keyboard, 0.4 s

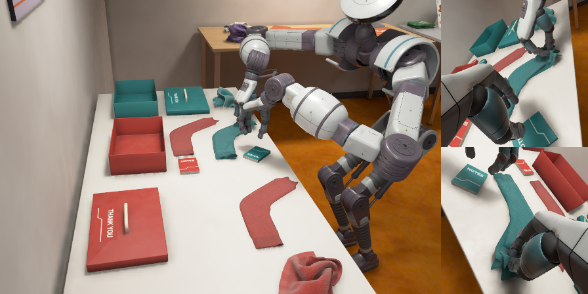R 137 740 1684, 16 98 15, -73 22 -65, 0, tips 22 51 151, 30 70 154, 6 66 153. L 146 696 1442, -1 100 0, 73 0 -69, 41, tips 21 -27 153, 30 -89 155, 6 -89 155. Base. Camera 789, 1 47 88, 100 -2 0

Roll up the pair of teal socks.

R> a12 r14 s11 i5 l6
